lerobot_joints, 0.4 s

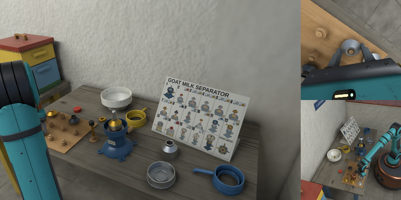R joints -54 15 106 0 59 9, 469 558 23, 0 0 -100, -71 71 0, 57. Camera -103 -331 724, 79 35 -50, 41 -91 0
{"j1.pos": -53.9, "j2.pos": 14.8, "j3.pos": 106.4, "j4.pos": -0.1, "j5.pos": 58.7, "j6.pos": 8.9, "grip.pos": 52}

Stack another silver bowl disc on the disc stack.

{"j1.pos": -53.2, "j2.pos": 12.7, "j3.pos": 105.1, "j4.pos": -0.1, "j5.pos": 62.1, "j6.pos": 8.3, "grip.pos": 43}
